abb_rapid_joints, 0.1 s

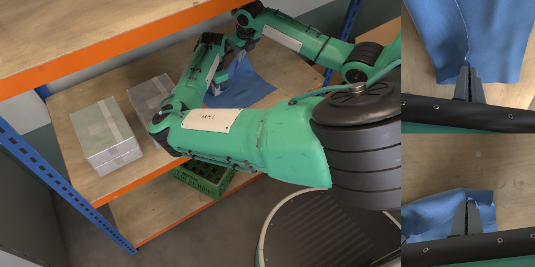R joints 40 -8 -23 60 4 -89 20, 717 -34 681, 19 0 -98, 7 -100 2, 2. L joints 52 20 -69 71 55 -83 -48, 647 118 646, 0 -1 -100, -100 7 0, 1. Torso joints 576. Camera 5 480 1412, 54 -23 -81, -49 -87 -7
T_ROB_R: MoveAbsJ [39.8,-8.5,-23.0,60.1,3.7,-89.4,20.3], vmax, fine, tool0;
T_ROB_R: g_MoveTo 1.8;
T_ROB_L: MoveAbsJ [52.0,20.4,-68.5,71.2,55.0,-83.3,-48.4], vmax, fine, tool0;
T_ROB_L: g_MoveTo 1.4;
Set_torso [576.0];

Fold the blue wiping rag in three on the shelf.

T_ROB_R: MoveAbsJ [39.9,-8.6,-23.1,60.0,3.6,-89.2,20.2], vmax, fine, tool0;
T_ROB_R: g_MoveTo 0.0;
T_ROB_L: MoveAbsJ [52.2,20.7,-68.5,71.5,54.7,-83.4,-48.1], vmax, fine, tool0;
T_ROB_L: g_MoveTo 0.0;
